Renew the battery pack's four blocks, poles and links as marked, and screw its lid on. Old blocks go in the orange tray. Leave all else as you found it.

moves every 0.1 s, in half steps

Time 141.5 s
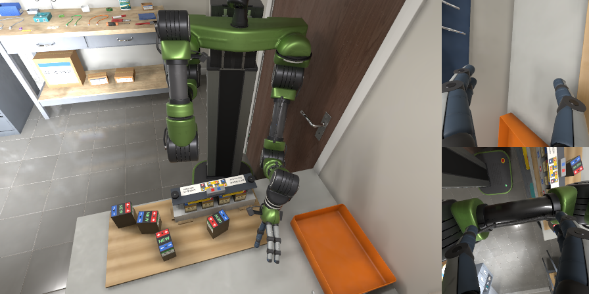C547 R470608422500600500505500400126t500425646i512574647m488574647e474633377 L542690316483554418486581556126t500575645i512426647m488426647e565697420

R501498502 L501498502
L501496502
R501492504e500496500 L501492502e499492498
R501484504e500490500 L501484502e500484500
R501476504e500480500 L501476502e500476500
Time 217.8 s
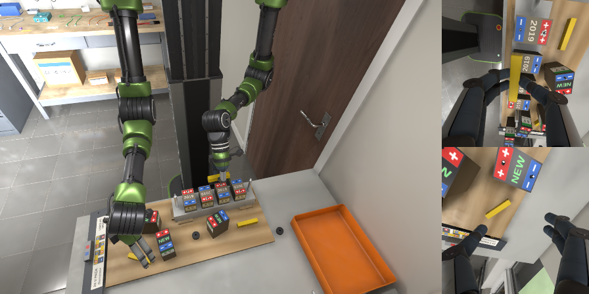C547 R442685312511598481568479430096t500443645i512556647m488556647e437613395 L506676380498600504529505404009t500512644i512486646m488486647e543620469

R520488503494628486500 L631476536500490500500
R518490509495630486500 L647490540500488500500
R520492512496632484500 L651496539501488498500
R519492514498632485500 L650502537501486498500
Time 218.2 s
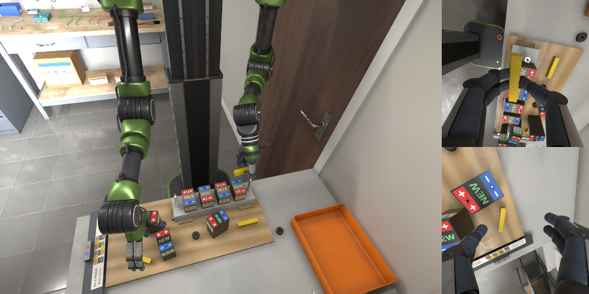C547 R446683313500596473494473404096t500443645i512556647m488556647e436613396 L533674386498600505536505407009t500512644i512486646m488486647e544618484

R519492515499630487500 L644512535501486498500
R518492517503628488500 L630544532499486498500
R519494522505626491500 L613578527499486498500
R520494524504626493500 L585614521499486498500
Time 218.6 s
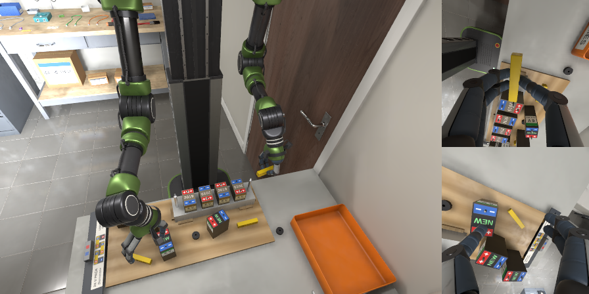C547 R449682316486597480425476438096t500443645i512556647m488556647e435615401 L555683392497600504544505411009t500512644i512486646m488486647e535616490

R522496527505624495500m500501500 L558634516501488498500t500464475i500531482m500534480
R520496526505622497500 L534638511501490498500
R520498524507620498500 L519628505499492498500
R521500522506620500500 L507604504499494498500
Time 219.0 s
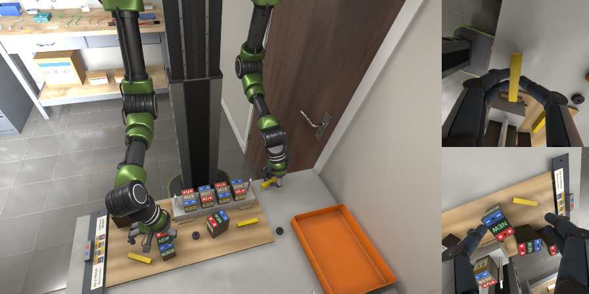C547 R452682320478598498403478507096t500443645i512556647m488556647e436617407 L562707393498600504550505413009t500512644i512486646m488486646e533618484

R521500520506622500500 L503578503
R524502519506622502500 L499552502
R524506519504618501500 L499532502
R521508514503606503500 L499520502
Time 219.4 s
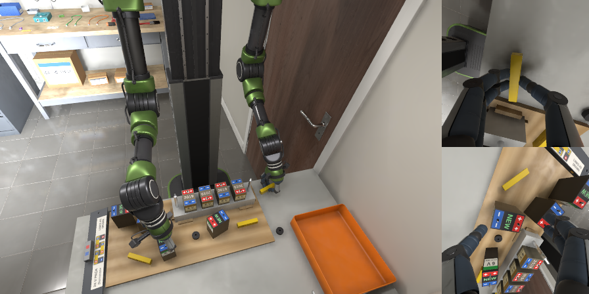C547 R456682323483597517433476571096t500443645i512556647m488556647e437618411 L562716393498600504551505414009t500512644i512486646m488486646e534619480

R515512512503588503500 L499514502
R510518509502556501500 L500508500
R505522505500528500500
R501518504500508500500
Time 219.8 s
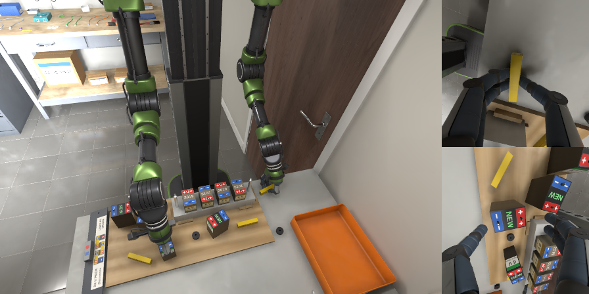C547 R458686325489597523460475588096t500443645i512556647m488556647e437618411 L562718393498600504551505414009t500512644i512486646m488486646e534619479

Lt500464476i500532481
hold
L499500502
hold
Lt500472484i500525487m500527486
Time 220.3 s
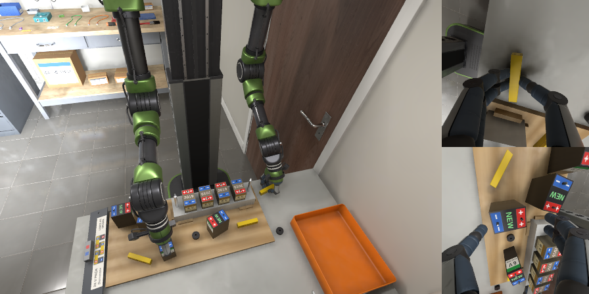C547 R458687325489597523460475588096t500443645i512556647m488556647e438618411 L562718393498600504551505414009t500512644i512486646m488486646e534619479

L499498502t500490496i500509497m500510497
Lt500501500i500499500m500499500
L499496502t500502500i500498500m500498500
Lt500502500i500497500m500497500
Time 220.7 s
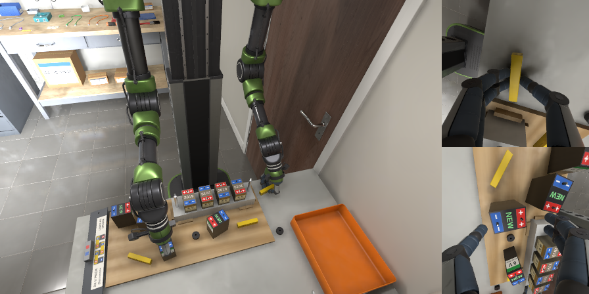C547 R458687325489597523460475588096t500443645i512556647m488556647e438618411 L562718393498600504551505414014t500515644i512484646m488484647e534619479

L499496502t500503500i500496500m500496500
L499492502t500514500i500488500m500487499
L499476502t500522500i500481500m500480499
L499456502498500501500t500527501i500475500m500475500
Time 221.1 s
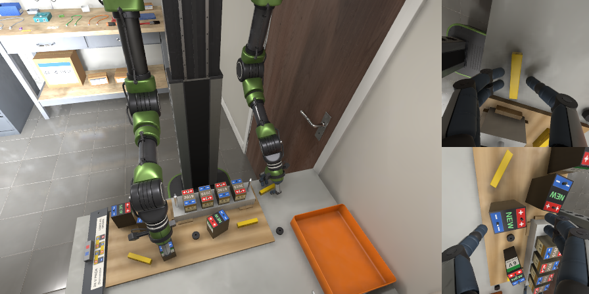C547 R458687325489597523460475588096t500443645i512556647m488556647e438618411 L562715393498600504551504414044t500531645i512470647m488470646e534619480

L496428501496504501500t500528501i500472500m500473500
L490406499491508502500t500522501i500477500m500477500
L475386493485514502500t500514500
L456376488481516503500
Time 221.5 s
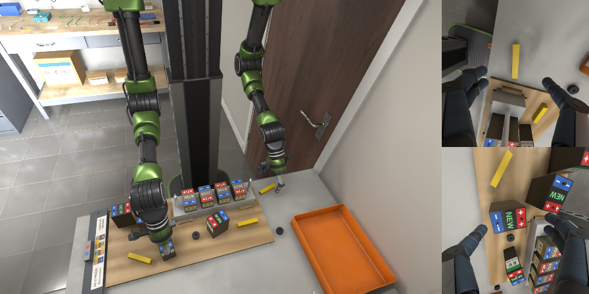C547 R458687325489597523460475588096t500443645i512556647m488556647e438618411 L559698392497600497546499411094t500556646i512445647m488445647e532617488

L429384479479520502500
L405404468478520504500
L386436461478520506500
L377464456479520507500
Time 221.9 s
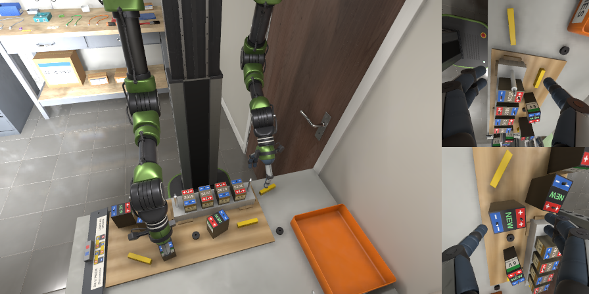C547 R458686325489597523460475588096t500443645i512556647m488556647e438618411 L542682386494599484535487407096t500557646i512444647m488444647e537614496

L384488460484516506500
L399506466486512505500
L431522479491508504500
L461528489
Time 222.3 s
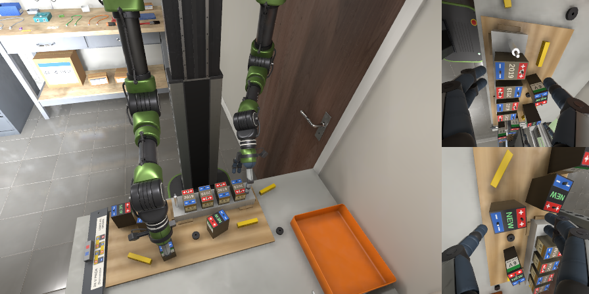C547 R458687325489597523460475588096t500443645i512556647m488556647e438618411 L526683380491597478528481406096t500557646i512444647m488444647e546615491

L484522498
hold
L499502502
hold
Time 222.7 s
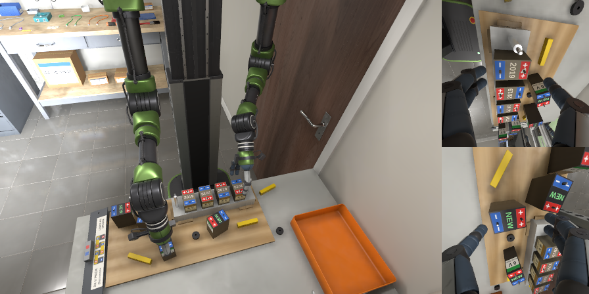C547 R458687325489597523460475588096t500443645i512556647m488556647e438618411 L525685379490597477528481406096t500557646i512444647m488444647e546616490

hold
R500508500t500505500i500496500m500496500 L499508502t500496500i500505500m500505500
R501518498 L498520501499500502500
R502530499t500505500i500496500 L498532501t500496500i500505500m500505500
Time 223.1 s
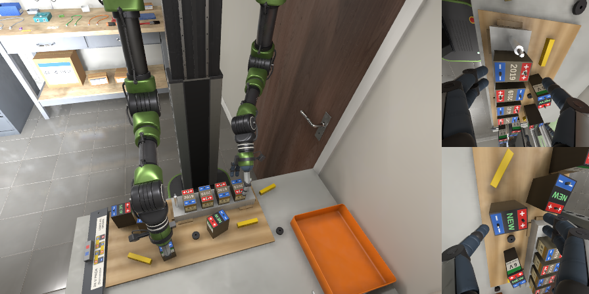C547 R458689325489597523460474588089t500447645i512553647m488553647e438618411 L524688379490597477528481406089t500554646i512448647m488447647e546616490

R503538497t500505500i500496500m500496500 L498538501t500496500i500505500m500505500
R503540497500500500500t500505500i500496500m500496500 L498542501t500496500i500505500m500505500
R501540498t500505500i500496500m500496500 L499540502t500496500i500505500m500505500
R500534500t500505500i500496500m500496500 L499534502t500496500i500505500m500505500
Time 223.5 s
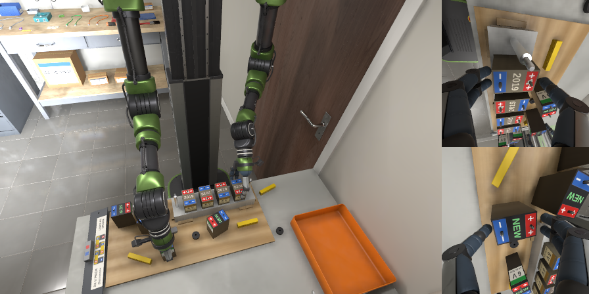C547 R459696324489597524460474588080t500452645i512549647m488549647e438617408 L524695379489597477528481406080t500550646i512453647m488453647e546617488

R499526502t500505500i500496500m500496500 L499526502500502500500t500495500i500505500m500505500
R499516502t500505500i500495500m500496500 L499518502t500495500i500505500m500505500
R499510502t500505500i500495500m500496500 L499512502t500495500i500505500m500505500
R499506502t500501500i500495500m500495500 L499506502t500495500i500501500m500505500
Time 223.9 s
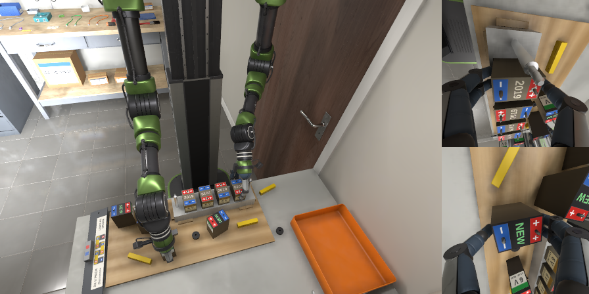C547 R459699324489597523460474588071t500457645i512544647m488545647e439617407 L524699379489597478527481406070t500544646i512457647m488457647e545617487

Rt500499500i500495500m500495500 Lt500495500i500499500m500501500
Rt500501500i500499500m500500499 Lt500499500i500501500
R501496502t500519497i500487499m500488499 L499498502t500482497i500515498m500514498
R501478502500494500500t500537490i500474496m500474496 L499488502t500465491i500529495m500528495
R503454503500484500500t500547482i500463491m500463492 L499474502t500454482i500538490m500538490
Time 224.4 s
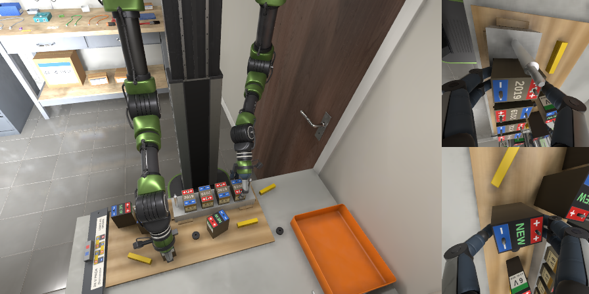C547 R459699324489597523459474588066t500459645i512542647m488543647e438617408 L524699379489597478527482406066t500541645i512458646m488458646e545617487

R510418509500464500500 L499448502t500456483
R522386518500442500500t500546481i500461489m500462490 L499422502t500455482i500540489m500540489
R543376539500418500500t500545482 L499394502498494499500t500456483i500541489m500541489
R564378555500402500500 L504368501498488499500
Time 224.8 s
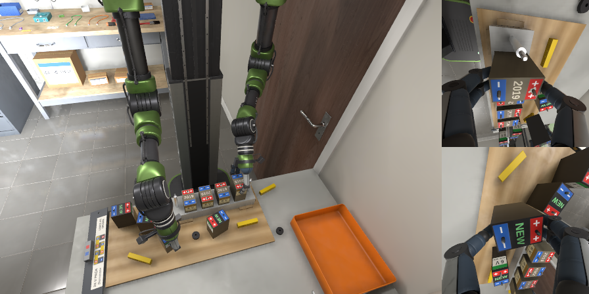C547 R462682327482597518433474570064t500461644i512542647m488542646e438618412 L524687379489597478528482406064t500539644i512458646m488458646e546616490

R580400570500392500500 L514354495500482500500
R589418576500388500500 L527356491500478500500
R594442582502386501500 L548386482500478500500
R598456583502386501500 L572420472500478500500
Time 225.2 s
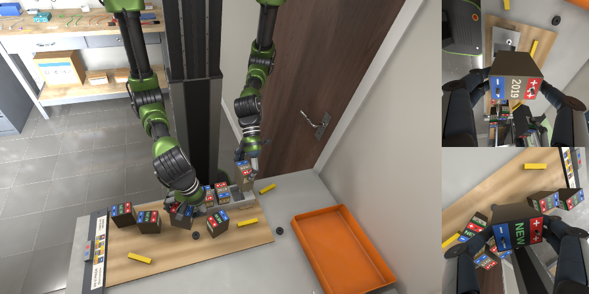C547 R477667339474597502404474512064t500461644i512542647m488542646e439619418 L529663378492597477540481410063t500539644i512459646m488459646e546616491

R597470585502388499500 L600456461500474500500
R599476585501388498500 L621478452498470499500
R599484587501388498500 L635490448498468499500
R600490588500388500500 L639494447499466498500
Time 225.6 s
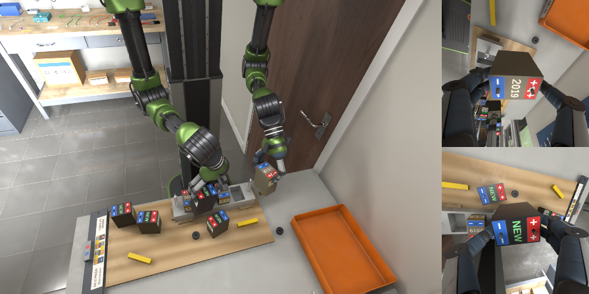C547 R495663354479596484419474447063t500462644i512542647m488542646e441619421 L549658369495597476555482418063t500539644i512459646m488459646e538618483

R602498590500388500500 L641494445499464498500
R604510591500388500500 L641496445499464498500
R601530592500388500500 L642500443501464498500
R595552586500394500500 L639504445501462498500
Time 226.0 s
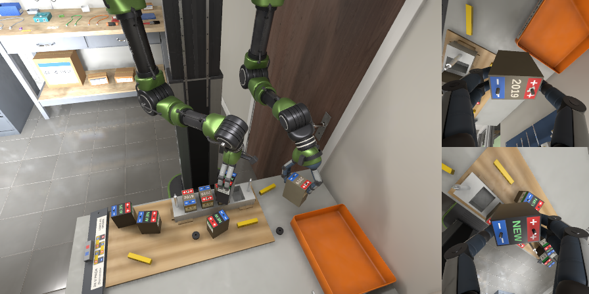C547 R514666369494596474474473407063t500462644i512542647m488542646e446619422 L575659359501597475571482432063t500539644i512459646m488459646e537620467

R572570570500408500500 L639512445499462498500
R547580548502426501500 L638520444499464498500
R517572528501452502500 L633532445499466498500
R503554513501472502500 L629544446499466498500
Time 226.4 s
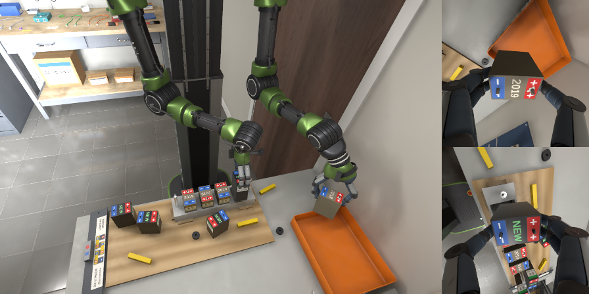C547 R525680379506596474521474406063t500462644i512542647m488542646e451618421 L601664349507597476585482450063t500539644i512459646m488459646e545619449

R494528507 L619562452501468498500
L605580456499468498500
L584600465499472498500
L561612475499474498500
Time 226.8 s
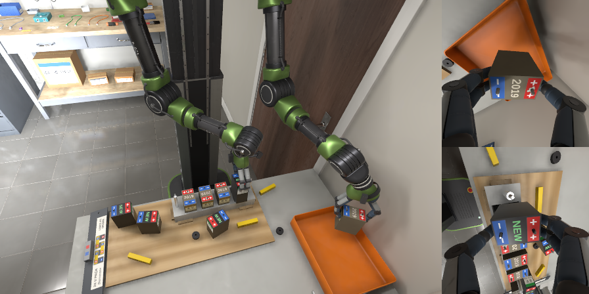C547 R525684380507597475526474407063t500462644i512542647m488542646e451618421 L622679340511597478593482467063t500539644i512459646m488459646e556614433

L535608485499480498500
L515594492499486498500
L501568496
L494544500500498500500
